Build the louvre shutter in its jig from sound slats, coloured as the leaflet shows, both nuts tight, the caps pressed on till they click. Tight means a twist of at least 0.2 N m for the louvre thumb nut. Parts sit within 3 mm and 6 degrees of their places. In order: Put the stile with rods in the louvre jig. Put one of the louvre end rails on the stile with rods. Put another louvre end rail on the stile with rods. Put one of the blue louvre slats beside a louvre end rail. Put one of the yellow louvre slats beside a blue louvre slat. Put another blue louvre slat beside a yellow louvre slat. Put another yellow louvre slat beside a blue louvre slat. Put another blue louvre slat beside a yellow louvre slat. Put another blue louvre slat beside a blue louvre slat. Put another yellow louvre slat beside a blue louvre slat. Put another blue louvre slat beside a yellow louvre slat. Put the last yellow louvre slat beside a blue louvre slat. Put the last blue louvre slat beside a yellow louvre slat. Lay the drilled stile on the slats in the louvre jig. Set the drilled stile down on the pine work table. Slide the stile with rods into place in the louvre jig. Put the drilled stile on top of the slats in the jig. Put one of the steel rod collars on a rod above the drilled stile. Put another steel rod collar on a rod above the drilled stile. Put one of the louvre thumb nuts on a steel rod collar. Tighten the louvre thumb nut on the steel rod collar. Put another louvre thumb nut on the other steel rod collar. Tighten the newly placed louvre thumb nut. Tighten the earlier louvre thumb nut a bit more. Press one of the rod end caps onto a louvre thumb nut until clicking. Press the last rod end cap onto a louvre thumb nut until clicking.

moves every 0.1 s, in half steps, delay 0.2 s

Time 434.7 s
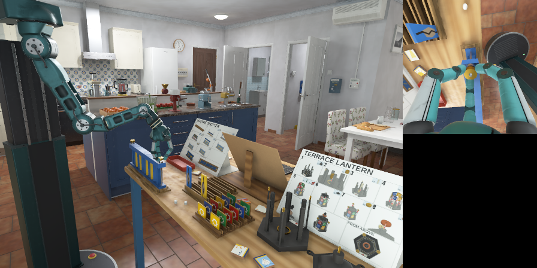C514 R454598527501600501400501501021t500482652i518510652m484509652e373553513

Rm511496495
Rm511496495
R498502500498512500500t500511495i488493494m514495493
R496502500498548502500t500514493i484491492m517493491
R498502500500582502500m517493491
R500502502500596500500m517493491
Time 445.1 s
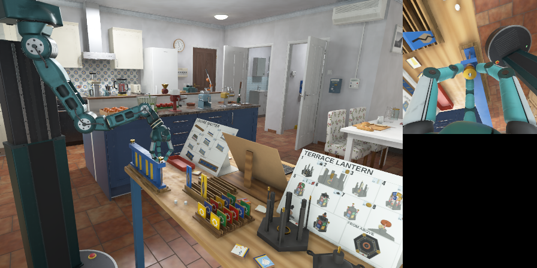C514 R454598527500600499400500501030t500476652i520512652m480512652e373553513

hold
hold
Rt500503500i498499500m502499500
R498502500t500505500i496498500m504498500
R498502500500502500500t500505500
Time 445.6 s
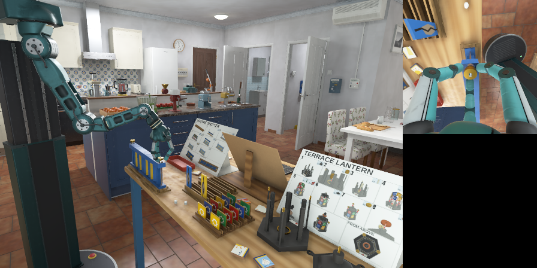C514 R454598527500600500400500496030t500477653i520512652m480511652e373554512

R498502500500508500500t500505500i496498500m504498500
R498500500500540500500t500500499i500500501m504498500
R498500500500576502500t500504498i496497498m504498498
R500500500500596502500t500509496i489493494m510494495
R502500500498600500500t500515493i482490489m515492491
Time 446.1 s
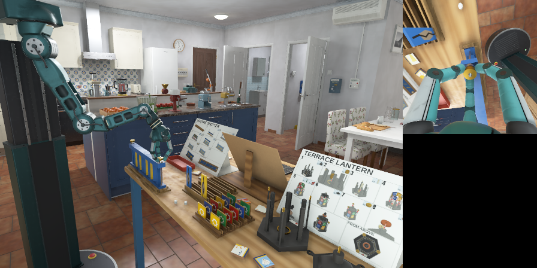C514 R453598527500600501403499524023t500480652i518510653m484509652e374553514

R502500500498602500500t500515493i482489489
R500498502500602500500
R500498502500602500500
R500498502500600500500t500510495i487492493m511494494
R500498502500600500500t500504498i495497498m504498498
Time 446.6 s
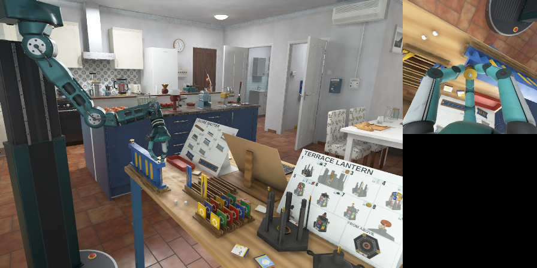C514 R454599527500600501461500592020t500482652i517510652m486508651e385546521

R500498502500586502500t500499500i501500500m499500500
R498498502500518502500t500499500i501501500
R498498502500444502500t500499500i502501500m499501500
R496500502500406500500t500498500i502501500m499501500
R496498500500398500500
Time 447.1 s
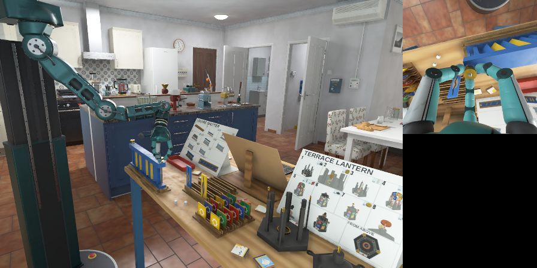C514 R454599527500600500494500600025t500479652i519511652m483510652e391542523

R498498498500398498500
R502500498500398498500i498499500m501499501
R502502500500400498500i496498500m499500500
R500500500500400498500
R498500498500400500500i496498500
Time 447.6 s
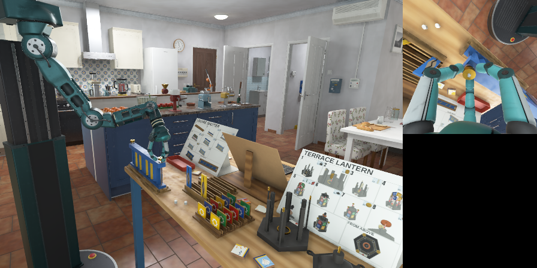C514 R454599528499600500417499556026t500477652i518511652m482510653e377551517

R500500498502406498500t500503499i496498498m505497499
R502500498502440498500t500509496i490494494m512493495
R502500498500484498500t500514494i484491490m517490491
R500500500500538500500t500511495i487492492m514492492
R500498500500578500500t500508497i490494495m511494495
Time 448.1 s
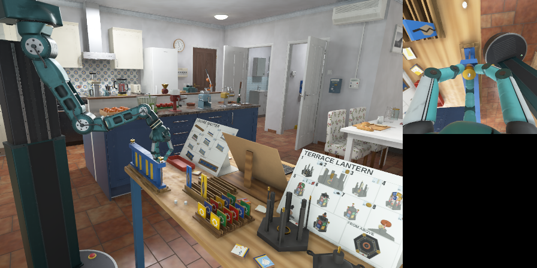C514 R454599527500600500400500498021t500480651i515509651m485509652e373554513

R500498500500596500500
R500498500500600500500t500509496i489493494m512493494
R500498500500602500500t500511495i487492493m514492492
R502498500498602502500t500512495i485491492m516491491
R502498500498600502500
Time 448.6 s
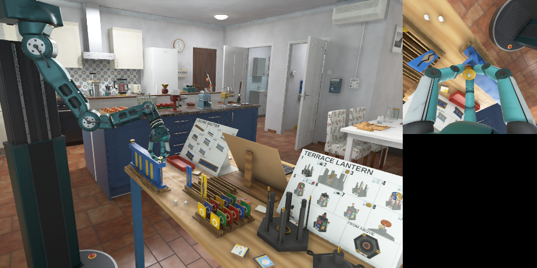C514 R453599527500600501430500571020t500479652i515509651m485509652e379550518

R500498500500600500500t500509496i489493494m512493494
R500498500500602500500t500503499i496498498m504498498
R500498498500588502500t500499500i501500500m499500500
R500498498500518502500t500499500i501501500m499501500
R498498500500444500500t500498500i502501500m499501500
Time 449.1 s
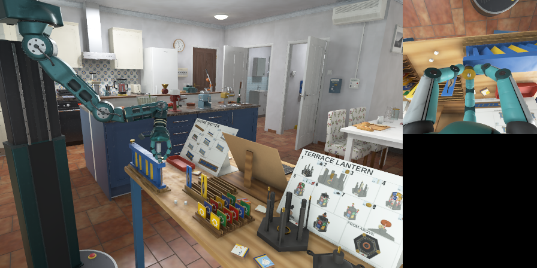C514 R454599527500600500511500599022t500479652i516509652m484509652e393539523

R496500500500406500500t500498500m498501500
R496500500500400500500t500499500m500500499
R500500498500400498500t500501500
R500500498500398498500i501501500m499501500
R500500500500400500500
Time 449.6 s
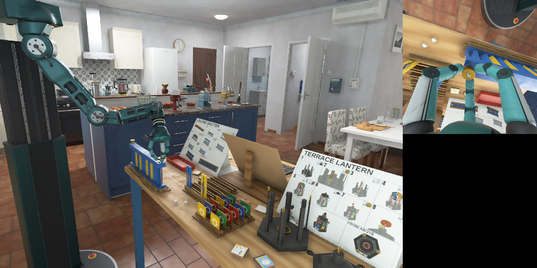C514 R454598527500600500443499582026t500477652i518510652m482510651e382548520

R500500500500400500500
R500500498500400498500i501501500m499501500
R498500498502406498500
R500500498500440498500
Rt500499500m499501500
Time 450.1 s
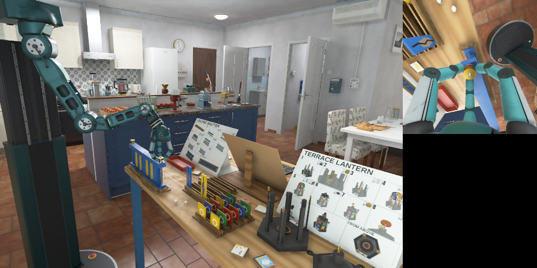C514 R454598527500600500400500507028t500478652i519511652m481511652e373553513

R500502500500496500500i501501501m499501501
hold
hold
Rt500502500i498499500m502499500
Rt500504501i495497500m504498500
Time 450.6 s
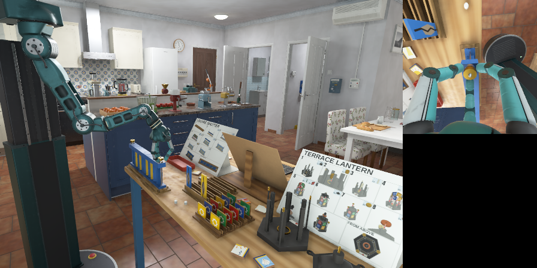C514 R454599527500600500400500496031t500477652i520512653m479512652e373554512

R500500500500502500500m504498500
R500500500500508500500t500505500i495497500m504498500
R500500502500540502500t500500499i499500499m504497500
R498500502500576502500t500504499i495497498m503498499
R500500500500596500500t500509496i489494494m509495495
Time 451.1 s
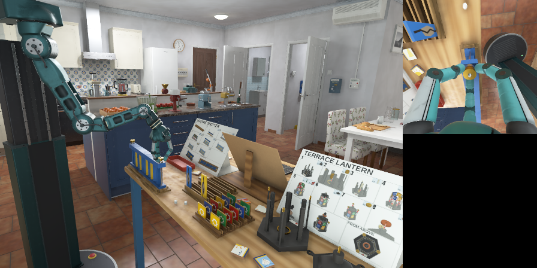C514 R454598527500600500400500508023t500480653i517510653m483510653e373553513

R500500500500600500500t500515494i484491492m513492492
R500500500500602500500t500517492i482489489m516490490
R502498500498602500500
R502498500498602500500i483490490
R502498500500600500500t500512495i487492493m512493494
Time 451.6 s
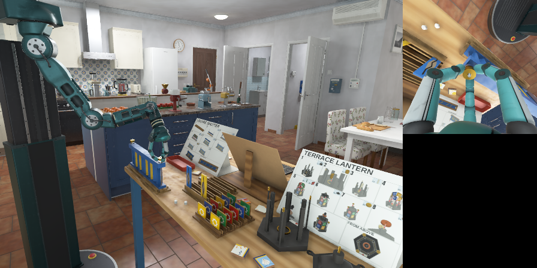C514 R454599527500600500444500583020t500481653i515509652m485509652e382548520

R500498500500600500500t500504498i496497498m504498498
R500498500500588500500t500499500i501500500m499500500
R500498500500520500500t500499500i501501500m499501500
R498498500500444502500t500499500i501501500m499501500
R496500500500406502500t500498500i501501500m498501500
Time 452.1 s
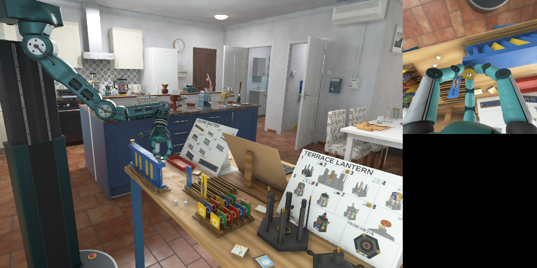C514 R454599527501600500510500600024t500479653i517510653m483510652e393540523

R498500500500400500500
R500500500500398498500t500497499i502501499m498501499
R500500498500398498500t500504499i497498500m502499500
R500500498500400500500t500506499i496498500m504498500
R500500500500400500500t500505500m503498501
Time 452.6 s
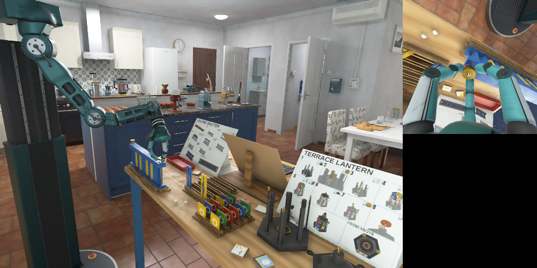C514 R454598527500600500429500570027t500476652i518510652m482511652e379550519

R500500500502400498500t500499500i501500500m504498500
R498500500502406498500t500505498i493496497m506497497
R500500500500442498500t500511495i486492493m512493493
R500500500500484500500t500516493i480488489m516491490
R500500500500536500500t500512495i484490491m513493493
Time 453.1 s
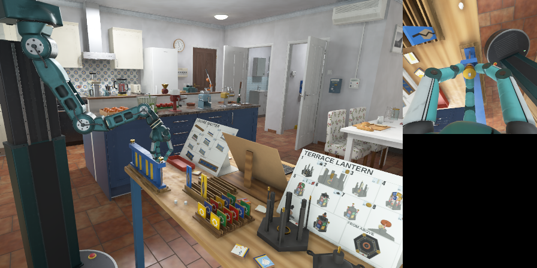C514 R454598527500600500400500498021t500479652i517510653m485509652e373554513

R500500500500578500500t500509496i486492493m510494495
R500500500500598500500
R500500500500602500500t500511495i485491491m512493493
R500500500500600500500t500513494i483490490m513492492
R500500500500600500500t500514493i482489489m515491491
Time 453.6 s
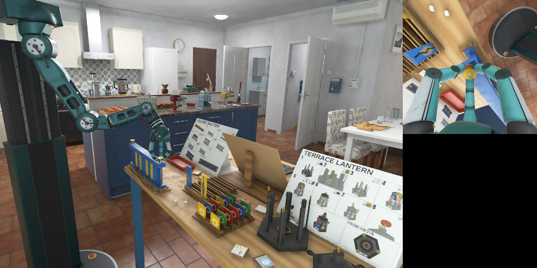C514 R454598527500600500418500558021t500480652i516509653m485509652e377551517

R500500500500602502500i482489489
R500498502500602502500t500510496i486491493m511494494
R500498502500600502500t500503499i495497498m504498498
R498498500498586500500t500499500i501500500m499500500
R498500500498518500500t500499500i501501500
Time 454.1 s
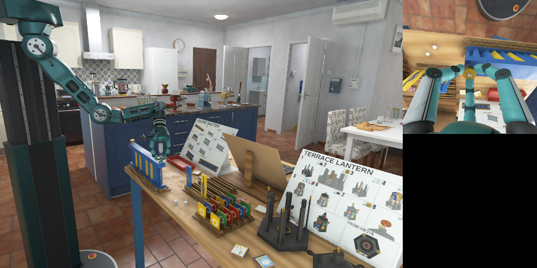C514 R454599527500600501496499600021t500480652i516509653m485509652e391541523

R498500502500444500500t500498500i502501500m499501500
R498500500502406500500t500498500m499501500
R498498500500398500500
R500498498500398500500i501501500
R500500498500398500500i502501500m498501500
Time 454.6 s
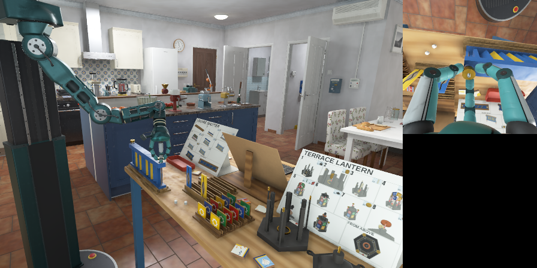C514 R454598527500600500459499591027t500477653i518511653m482510652e385546521

R500500498500400498500
R500500500500400498500m498501500
R500500498500400498500
R500500498500406498500m499501500
R500500498500440498500
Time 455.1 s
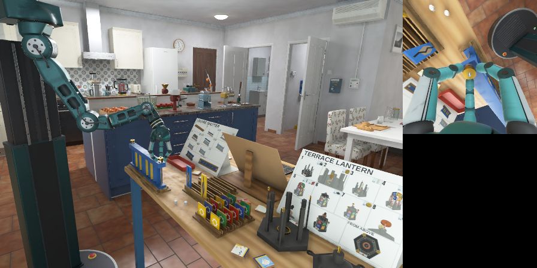C514 R454598527499600500403499523030t500476652i520512653m480511652e374553514

hold
hold
hold
Rt500503500i497498499m502499500
R498502500t500505500i495497499m504498500
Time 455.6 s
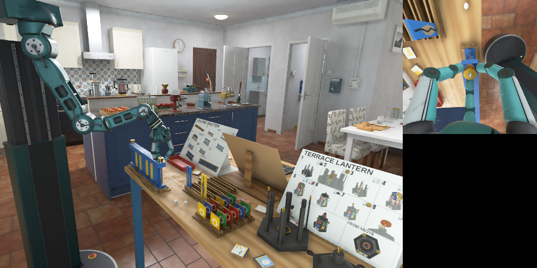C514 R454598527500600500400500496030t500476652i520512653m480512652e373554512

Rt500505500i495497500
R498502500500508500500t500505500i496498500m504498500
R498500500500540502500t500500499i501500500m504498500
R498502500500576502500t500504498i495497497m504498498
R500502502500596500500t500510496i488493494m510494495
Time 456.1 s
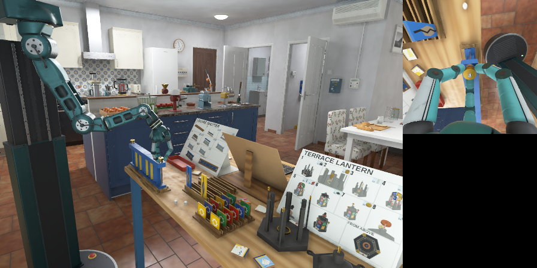C514 R454598527500600500400500508023t500480653i517510653m483510653e373553513

R500500500500602500500t500515493i482489490m515491491
R500500500500602500500t500516493i481489490m516491491
R500500502500602500500t500515493i482489490
R500500502500600500500
R500500502500600502500t500511495i486492493m511493494
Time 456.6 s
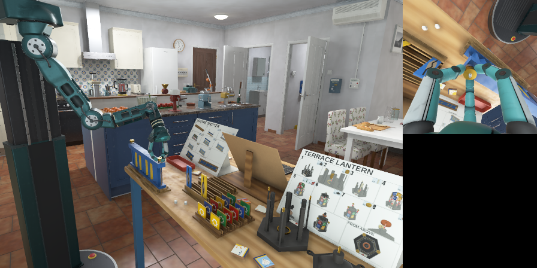C514 R454599527500600501444500583020t500481652i516509652m485509652e382548520

R500498502500600502500t500504499i495497498m504498498
R500498502500588502500t500499500i501500500m499500500
R498500502500520500500t500499500i501501500
R498500502500444500500t500499500i502501500m499501500
R496500500500406500500t500498500i502501500m498501500
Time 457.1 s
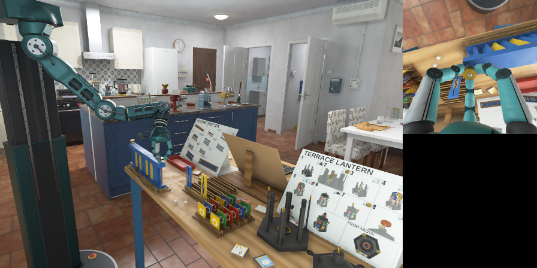C514 R454599527500600500510500600024t500479653i518510653m483510652e393540523

R498498500500398500500t500498499
R500498498500398500500t500498499
R502500498500398498500t500504500i497498500m502499500
R502500500500398498500t500499500i495497500m504498500
R500500500500400498500
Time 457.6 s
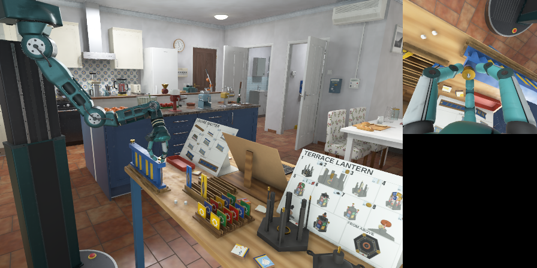C514 R454599527499600500429499570027t500477652i519511653m482511652e380550519

R498500498500400498500t500498500i499500500m504498500
R500500498500406498500t500501500i498499499m501500500
R502500498500440498500t500507498i491495495m507496496
R502500498500484500500t500512495i484491491m514492492
R500500498502538500500t500513494i481489489m518490489
